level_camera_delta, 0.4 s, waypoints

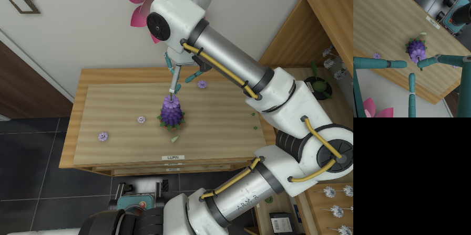R 24 482 334, 0 100 0, -99 0 -15, 25, tips 0 -19 168, 16 10 168, -17 9 167. Base. Camera 1587, 2 91 40, 100 -2 0

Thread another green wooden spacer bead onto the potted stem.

R652554488500500500501t500500500i500500500m500499500 B500500500
